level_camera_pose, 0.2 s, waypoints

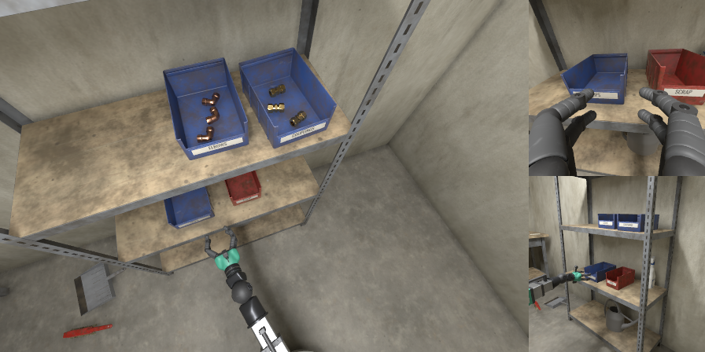R -201 981 221, -47 22 86, 88 4 47, 64, tips 19 -40 147, 18 40 147, -18 40 147, -18 -40 146. Camera 1097, -1 89 45, 100 1 0
R450745305453522586588504547064t500500500i500500500m500500500r500500500

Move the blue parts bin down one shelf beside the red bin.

done
